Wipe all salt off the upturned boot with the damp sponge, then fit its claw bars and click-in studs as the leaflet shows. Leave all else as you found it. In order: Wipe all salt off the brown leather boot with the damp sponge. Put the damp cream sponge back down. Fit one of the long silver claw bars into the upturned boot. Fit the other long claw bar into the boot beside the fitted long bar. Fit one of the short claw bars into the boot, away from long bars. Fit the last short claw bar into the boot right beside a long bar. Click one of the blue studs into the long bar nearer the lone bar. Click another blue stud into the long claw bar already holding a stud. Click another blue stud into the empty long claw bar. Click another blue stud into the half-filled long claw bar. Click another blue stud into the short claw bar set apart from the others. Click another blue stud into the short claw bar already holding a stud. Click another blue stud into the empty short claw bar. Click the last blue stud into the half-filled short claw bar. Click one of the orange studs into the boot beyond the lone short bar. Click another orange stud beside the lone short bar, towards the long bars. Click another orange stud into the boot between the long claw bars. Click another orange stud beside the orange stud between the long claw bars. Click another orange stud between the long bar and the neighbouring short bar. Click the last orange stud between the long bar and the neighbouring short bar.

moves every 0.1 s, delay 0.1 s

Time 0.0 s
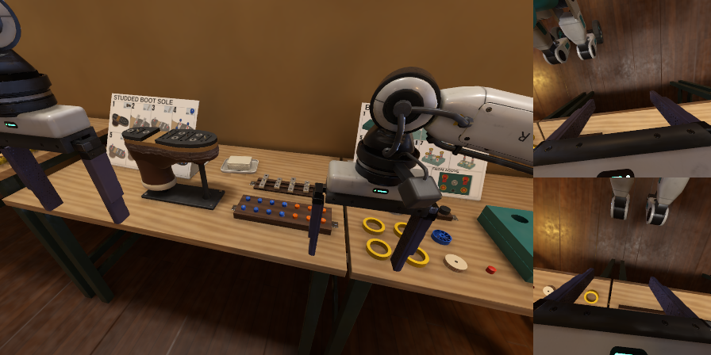C533 R539580312500600500402500521128e602524273 L425561319500600500402500521128e380500260 E513533

hold
R500498500 L500498500
R500493500e500493500 L500493500e500493500
R500486500e500485500 L500486500e500485500
R500480500e500480500 L500480500e500480500
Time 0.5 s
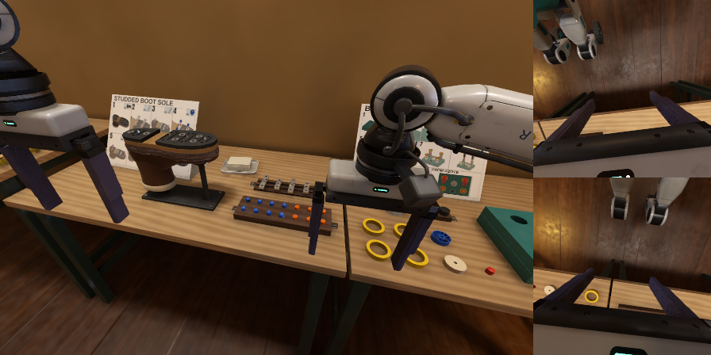C533 R539579312500600500402500521128e602525273 L425561319500600500402500521128e380501260 E513533

R500476500e500478500 L500476500e501478500
R500475500e499478500 L500474500e501478500
R500478500e500479500 L500477500e501479500
R500480500e500480500 L500481500e500480500
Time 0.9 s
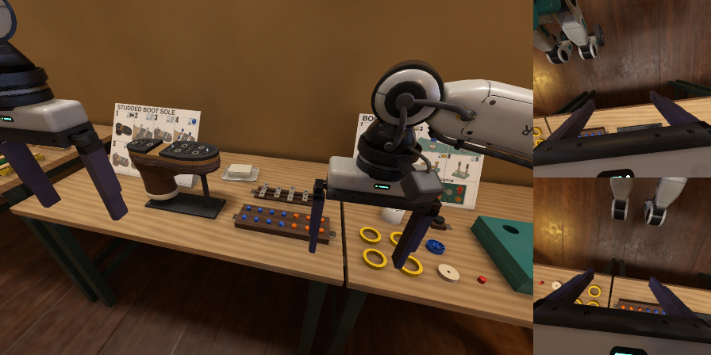C533 R539578312500600500402500521128e602524273 L425559319500600500402500521128e380501260 E513533

R500481500e500480500 L500481500e500480500
R500481500e500481500 L500481500e500480500
R500481500e500481500 L500481500e500481500
R500482500e500481500 L500482500e500482500
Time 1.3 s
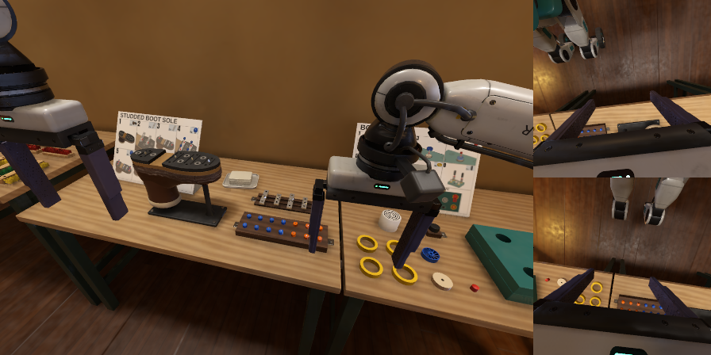C533 R539578312500600500402500521128e602524273 L425559319500600500402500521128e380501260 E513533

R500482500e500482500 L500482500e500482500
R500481500e500482500 L500482500e500481500
R500481500e500481500 L500482500e500481500
R500485500e501483500 L500485500e499483501
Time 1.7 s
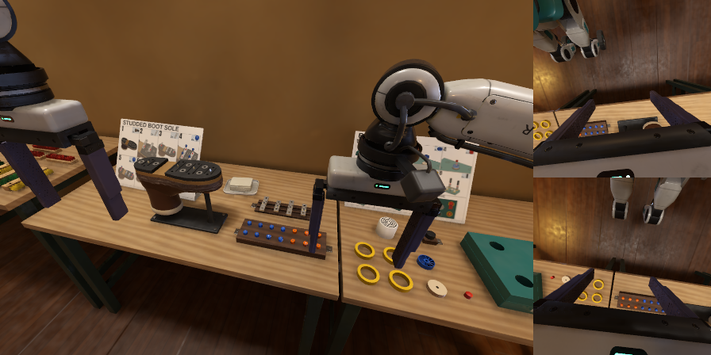C533 R539578312500600500402500521128e602523273 L425559319500600500402500521128e380500260 E513533

R500491500e501487500 L500490500e498487501
hold
hold
hold
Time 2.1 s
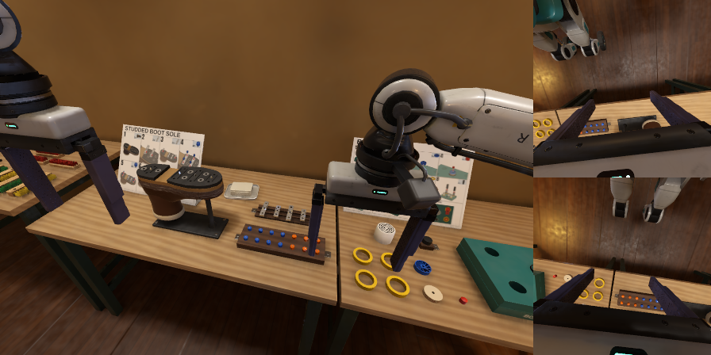C533 R539580312500600500402500521128e602524273 L425561319500600500402500521128e380501260 E513533

hold
hold
R510492496500502500500
R521485492500504500500
R532484487500506500500
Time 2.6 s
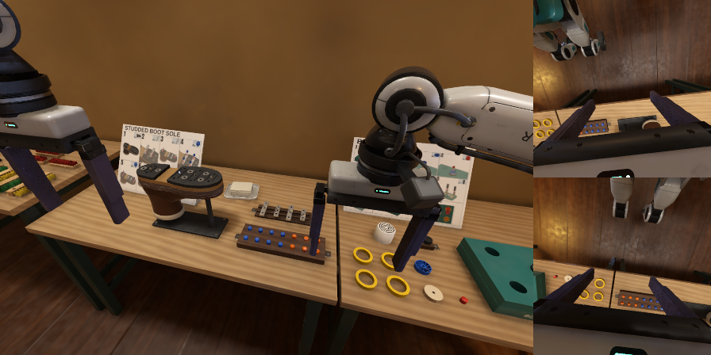C533 R539580312500600500402500522128e604524272 L425561319500600500402500521128e380501260 E513533

R540487483500508500500
R545493481500509500500
R546498480500509500500
R547500480499509499500
